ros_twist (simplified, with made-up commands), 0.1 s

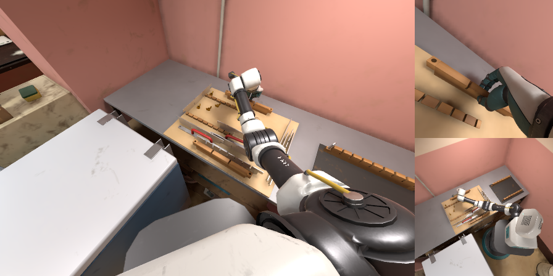R 624 -471 50, 0 0 -100, 60 -80 0, 13, tips 15 32 124, 23 60 125, 6 60 125, -10 40 59, -21 39 54. Base. Head -19 53. Camera 77 -29 609, 54 -20 -81, -33 -94 1

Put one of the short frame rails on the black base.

twist: {linear: {x: 0.001, y: -0.001, z: 0.059}, angular: {x: 0.00, y: 0.00, z: 0.00}}
gripper: {position: 0.000}
thumb: {thumb_x: 0.000, thumb_y: 0.000, thumb_z: 0.000}
index: {index_x: 0.000, index_y: 0.000, index_z: 0.000}
middle: {middle_x: 0.000, middle_y: 0.000, middle_z: 0.000}
ring: {ring_x: 0.000, ring_y: 0.000, ring_z: 0.000}
little: {little_x: -0.004, little_y: 0.011, little_z: -0.012}
cmd_vel: {linear: {x: 0.000, y: 0.000}, angular: {z: 0.00}}
head: {pan: 0.00, tilt: 0.00}
